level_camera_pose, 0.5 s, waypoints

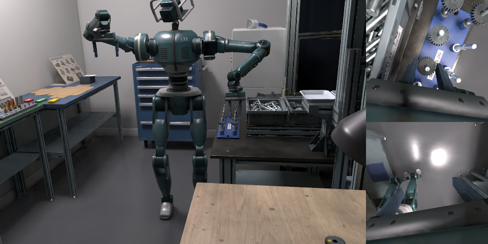R -438 183 1879, 0 100 0, -100 0 6, 110. L 272 524 1766, -1 95 -30, -100 0 3, 41. Base. Camera 1410, -1 30 95, 100 4 0
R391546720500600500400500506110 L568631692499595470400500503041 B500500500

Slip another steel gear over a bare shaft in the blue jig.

L568628692499596471400500503056
